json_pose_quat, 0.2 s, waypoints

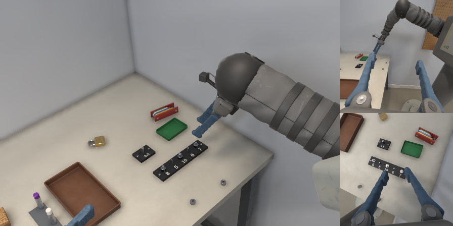R 651 -356 125, 46 26 -85, 48 -88 0, 50. L 420 143 319, -3 -100 -7, -100 3 -8, 124. Camera 63 299 902, 58 -52 -63, -70 -72 -5
{"right": {"position": [0.651, -0.356, 0.125], "rotation": [0.069, -0.931, -0.240, -0.267], "gripper": 0.050}, "left": {"position": [0.420, 0.143, 0.319], "rotation": [0.469, 0.487, -0.545, 0.496], "gripper": 0.124}}

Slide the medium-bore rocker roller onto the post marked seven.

{"done": true}
